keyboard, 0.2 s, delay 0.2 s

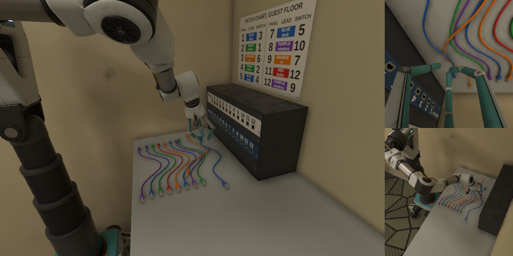R 23 378 764, 17 91 38, -87 -5 50, 16, tips 0 -29 200, 6 4 199, -6 3 199. Base. Camera 1262, -3 40 92, 100 6 0

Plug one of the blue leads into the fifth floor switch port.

> a4 r1 w17 q8 x1
